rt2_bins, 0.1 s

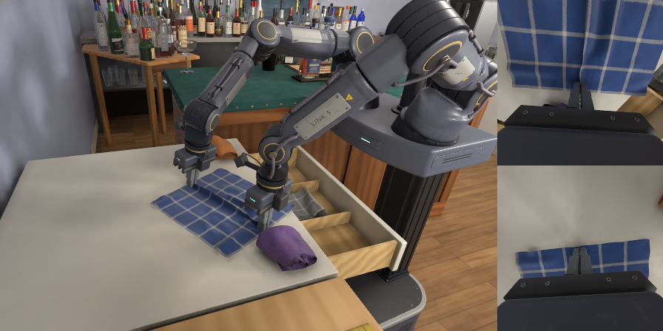R 647 -99 795, 9 -22 -97, -92 -40 0, 2. L 536 146 794, 3 -8 -100, -92 -40 0, 2. Base. Camera 837 680 1301, -37 -79 -49, -91 41 4

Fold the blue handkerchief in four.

0 128 128 134 127 127 128 255 128 128 135 127 127 128 254 128 128 128
